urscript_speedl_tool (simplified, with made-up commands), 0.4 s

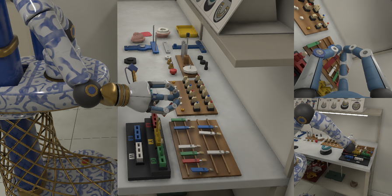R 79 463 768, 90 26 35, 43 -42 -80, 6, tips 0 -12 147, 8 5 145, -10 7 147. Base. Camera 596, 0 52 86, 100 0 0

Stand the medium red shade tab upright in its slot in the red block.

speedl(in_tool([0.038, -0.021, -0.052, -0.44, 0.57, 0.02]), a=5)
rq_move(255)
set_thumb([0.000, 0.000, 0.000])
set_index([0.000, 0.000, 0.000])
set_middle([0.000, 0.000, 0.000])
set_base([0.000, 0.000, 0.000])
